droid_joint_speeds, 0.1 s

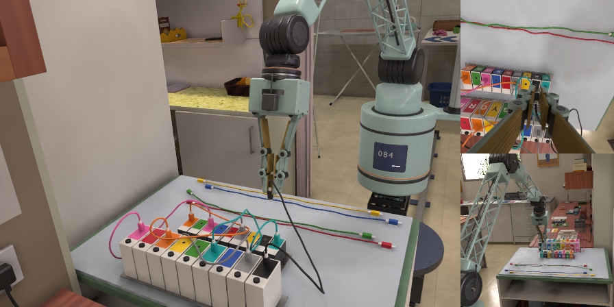R joints 12 39 92 8 33 -17, 942 -161 184, 30 1 -95, 1 100 2, 10. Torso joints 49. Base. Camera 1692 170 597, -80 -47 -38, -48 87 -7

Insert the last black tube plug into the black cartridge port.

[0.01, 0.14, 0.16, 0.14, -0.38, -0.17, 1.00, 0.000, 0.000, 0.000, 0.00]
